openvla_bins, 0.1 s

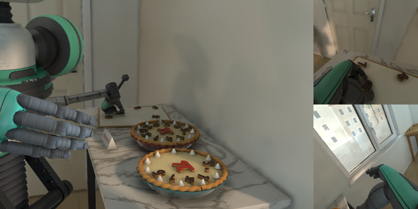R -139 18 468, 62 22 75, 75 13 -65, 96, tips 15 -12 123, 21 106 124, 4 106 125, -13 107 122, -28 104 102. L -184 31 1563, 38 61 70, 78 20 -60, 20, tips 16 -22 124, 15 -72 125, 6 -43 74, -10 -40 66, -21 -39 60. Base. Camera 473, 3 -96 -27

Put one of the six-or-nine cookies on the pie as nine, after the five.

128 128 128 128 128 128 255 128 128 128 128 128 128 128 128 128 128 128 128 128 128 128 128 128 128 128 128 128 46 128 125 128 128 130 128 128 128 128 128 128 128 128 128 128 128 128 128
